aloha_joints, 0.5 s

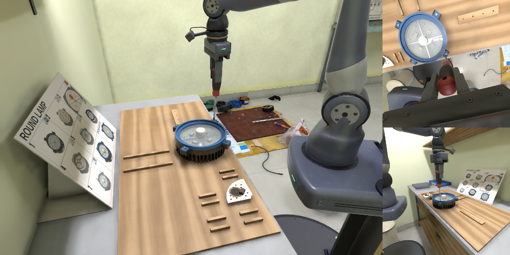R joints 18 17 86 0 77 136, 436 -122 243, -1 0 -100, 43 -90 0, 31. Torso joints 501. Camera 384 696 545, 15 -84 -52, -99 -16 -2
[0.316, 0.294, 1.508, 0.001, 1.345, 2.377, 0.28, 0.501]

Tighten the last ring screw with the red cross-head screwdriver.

[0.315, 0.283, 1.505, 0.002, 1.352, 2.620, 0.20, 0.501]
